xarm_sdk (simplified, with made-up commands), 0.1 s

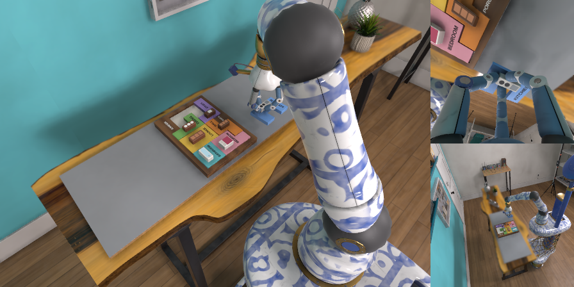R 441 -181 92, 0 -1 -100, 6 -100 1, 16, tips 0 -16 144, 14 7 144, -14 7 144. Base. Camera 65 325 658, 49 -41 -77, -66 -75 -2
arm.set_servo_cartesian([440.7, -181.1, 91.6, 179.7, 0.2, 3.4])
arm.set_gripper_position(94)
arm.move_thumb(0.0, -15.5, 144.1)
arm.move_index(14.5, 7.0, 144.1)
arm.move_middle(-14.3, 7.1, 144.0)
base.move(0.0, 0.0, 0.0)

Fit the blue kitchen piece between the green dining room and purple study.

arm.set_servo_cartesian([443.1, -179.2, 91.4, 179.7, 0.2, 3.4])
arm.set_gripper_position(4)
arm.move_thumb(0.0, -7.6, 139.9)
arm.move_index(0.2, 0.3, 136.7)
arm.move_middle(0.6, 0.2, 136.1)
base.move(-0.2, 0.0, 0.0)
